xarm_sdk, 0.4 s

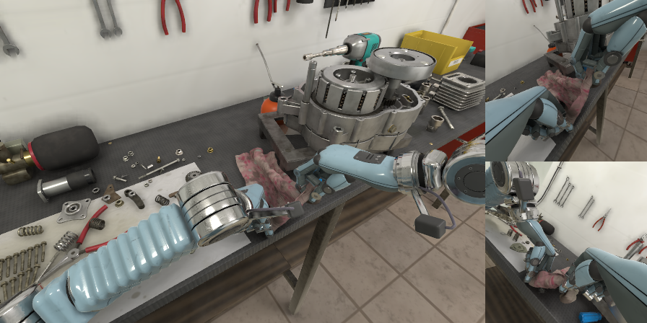R 388 -254 990, 8 16 -98, 87 47 15, 0, tips 17 83 125, 18 94 128, 7 70 80, -10 65 58, -22 62 51. L 387 -169 917, -36 -26 -89, -90 34 27, 0, tips 17 -82 125, 18 -96 128, 5 -58 81, -9 -58 63, -21 -61 52. Head -19 41. Camera 126 -27 1356, 71 -24 -66, -32 -95 0
right.set_servo_cartesian([387.9, -254.4, 990.1, 171.3, -6.0, 119.6])
right.set_gripper_position(0)
right.move_thumb(17.2, 83.3, 125.0)
right.move_index(18.1, 94.2, 127.9)
right.move_middle(6.5, 69.9, 79.6)
right.move_ring(-10.0, 65.0, 57.6)
right.move_little(-21.8, 62.2, 51.2)
left.set_servo_cartesian([387.1, -169.3, 917.1, 163.3, -21.1, -104.4])
left.set_gripper_position(0)
left.move_thumb(17.0, -81.9, 125.5)
left.move_index(17.5, -96.5, 127.8)
left.move_middle(5.4, -58.1, 81.1)
left.move_ring(-9.5, -57.6, 63.3)
left.move_little(-21.1, -61.2, 52.4)
head.move(-18.6, 41.3)

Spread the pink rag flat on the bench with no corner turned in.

right.set_servo_cartesian([385.0, -274.1, 989.8, 171.2, -7.2, 121.9])
right.move_thumb(18.0, 101.6, 116.6)
right.move_index(22.7, 70.4, 117.7)
right.move_middle(7.4, 69.2, 75.6)
right.move_ring(-10.3, 65.3, 57.5)
right.move_little(-21.1, 62.2, 51.0)
left.set_servo_cartesian([387.7, -209.1, 914.7, 162.8, -20.9, -104.2])
left.move_thumb(19.4, -102.3, 116.4)
left.move_index(22.4, -73.0, 118.5)
left.move_middle(6.5, -56.9, 76.0)
left.move_ring(-9.9, -57.6, 62.8)
left.move_little(-20.7, -60.9, 52.7)
